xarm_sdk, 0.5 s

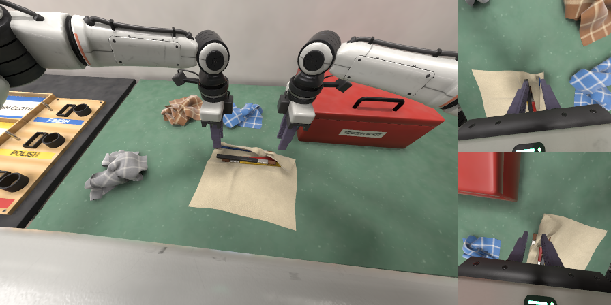R 487 -128 873, 1 0 -100, -100 1 -1, 36. L 475 76 869, 0 0 -100, 100 -2 0, 33. Base. Head 6 54. Camera 142 7 1269, 58 6 -81, 10 -99 0
right.set_servo_cartesian([487.2, -127.9, 872.6, -179.5, -0.1, -90.6])
right.set_gripper_position(237)
left.set_servo_cartesian([474.7, 76.4, 869.3, -179.9, 0.1, 89.0])
left.set_gripper_position(222)
base.move(0.0, 0.0, 0.0)
head.move(5.8, 54.4)

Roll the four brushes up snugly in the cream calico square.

left.set_servo_cartesian([469.1, 53.1, 856.5, -179.8, 0.0, 89.5])
left.set_gripper_position(182)
base.move(0.0, -0.1, 0.0)
